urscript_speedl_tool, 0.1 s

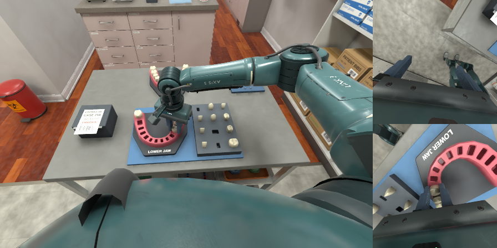R -41 489 365, 0 100 0, -93 1 38, 23. L -530 254 92, 0 100 0, 94 0 34, 110. Base. Head -20 52. Camera 1408, 0 79 62, 100 0 0

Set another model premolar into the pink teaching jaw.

speedl(in_tool([0.000, 0.000, 0.000, 0.00, 0.00, 0.00]), a=5) # right
rq_move(254) # right
speedl(in_tool([0.000, 0.000, 0.000, 0.00, 0.00, 0.00]), a=5) # left
rq_move(0) # left
set_base([0.000, 0.000, 0.00])
set_head([0.00, 0.00])
